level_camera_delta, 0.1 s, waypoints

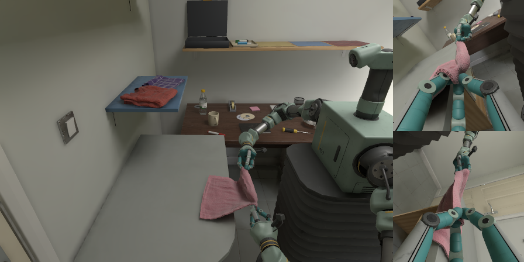R 235 690 881, -18 9 -98, -74 -67 8, 0, tips 0 0 145, 1 9 149, -12 0 148. L 217 694 622, -4 8 100, 100 0 4, 0, tips 0 7 148, 9 -6 149, -6 -3 149. Base. Camera 1543, -1 48 88, 100 2 0

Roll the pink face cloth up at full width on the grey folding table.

R491472496504497518529t500518488i474477477m531489478 L494469494501499501519t500480489i475515482m524514482 B500500500
